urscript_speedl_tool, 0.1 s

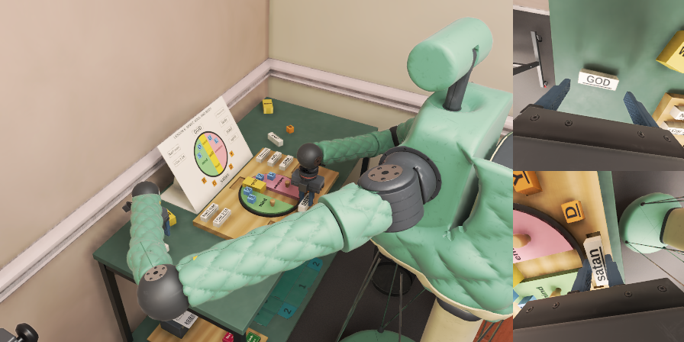R 181 1171 1299, 1 100 0, 87 -1 -49, 24. L -340 1164 1087, 1 100 0, 57 0 82, 98. Base. Camera 1236, 0 62 78, 100 0 0

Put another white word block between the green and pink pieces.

speedl(in_tool([0.003, -0.003, 0.026, 0.00, 0.00, 0.00]), a=5) # right
rq_move(254) # right
speedl(in_tool([0.004, -0.003, 0.025, 0.00, 0.00, 0.00]), a=5) # left
rq_move(28) # left
set_base([0.000, 0.000, 0.00])
